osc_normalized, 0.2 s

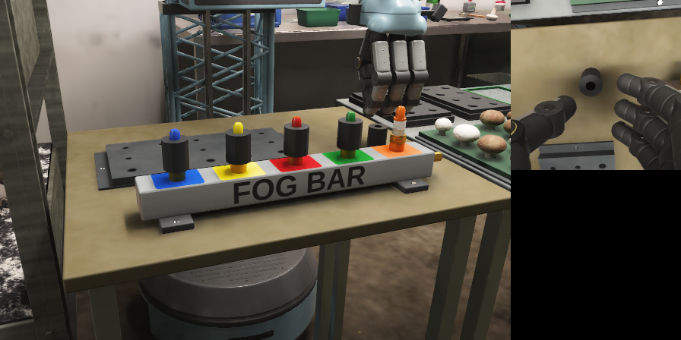R 677 119 91, 0 0 -100, 100 -6 0, 42, tips 0 -34 176, 30 30 178, 0 31 178, -30 31 178. Camera 1384 -299 293, -89 25 -39, 27 96 0

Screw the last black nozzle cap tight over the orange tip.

[-0.036, 0.026, -0.066, 0.004, -0.008, 0.203, 0.46, 0.000, 0.000, 0.000, 0.000, 0.000, 0.000, 0.000, 0.000, 0.000, 0.000, 0.000, 0.000]
